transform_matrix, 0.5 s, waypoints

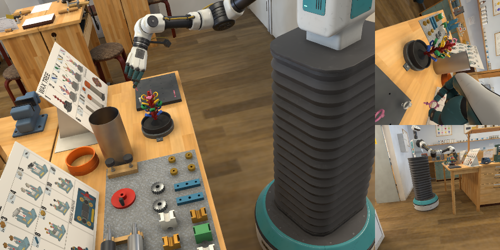R 535 -474 969, 47 -17 -87, 43 90 6, 7, tips 16 32 124, 15 63 125, 7 44 67, -10 41 60, -21 41 54. Base. Camera 911 726 1657, -34 -72 -60, -83 53 -16
matrix: -0.770 0.431 0.470 0.535 0.400 0.900 -0.171 -0.474 -0.497 0.057 -0.866 0.969; gripper: 0.007; thumb: 0.016 0.032 0.124; index: 0.015 0.063 0.125; middle: 0.007 0.044 0.067; ring: -0.010 0.041 0.060; little: -0.021 0.041 0.054
base: 0.000 0.000 0.000

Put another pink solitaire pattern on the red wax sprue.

matrix: -0.889 0.441 0.124 0.584 0.446 0.895 0.016 -0.370 -0.104 0.069 -0.992 1.025; gripper: 0.000; thumb: 0.016 0.034 0.124; index: 0.016 0.060 0.124; middle: 0.007 0.044 0.068; little: -0.021 0.040 0.053
base: 0.000 0.000 -0.001
